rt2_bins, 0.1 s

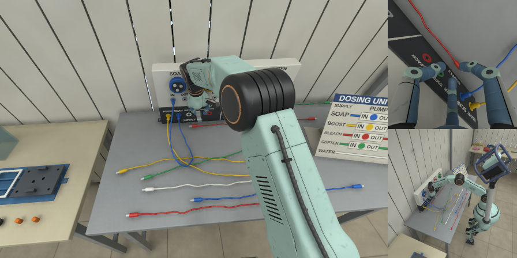R 633 112 105, 12 -15 -98, -34 92 -18, 30, tips 0 -23 147, 20 11 146, -20 11 147. Base. Head -6 49. Camera 50 202 676, 66 -7 -75, -10 -99 0

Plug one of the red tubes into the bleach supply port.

0 133 126 118 126 126 137 201 128 128 128 128 128 128 128 128 128 128 128 128 128 128
